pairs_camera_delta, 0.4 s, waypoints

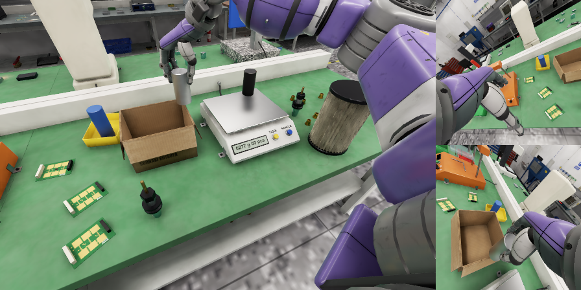R -98 -175 494, 0 72 69, -93 -26 27, 35, tips 15 22 124, 22 72 126, 4 72 126, -12 64 121. L -325 -18 97, 0 72 69, 69 50 -52, 96, tips 15 12 123, 21 -106 124, 4 -106 125, -13 -107 122. Camera 1155, 0 -72 -69

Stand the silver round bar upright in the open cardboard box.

R: position x=-49 y=+41 z=-25 rotation rx=-0.3 ry=-7.4 rz=-7.4 grip=-15 thumb thumb_x=+4 thumb_y=+40 thumb_z=-16 index index_x=-2 index_y=-29 index_z=-10 middle middle_x=+1 middle_y=-16 middle_z=-6 ring ring_x=+0 ring_y=+0 ring_z=+0 | L: position x=+0 y=+0 z=-1
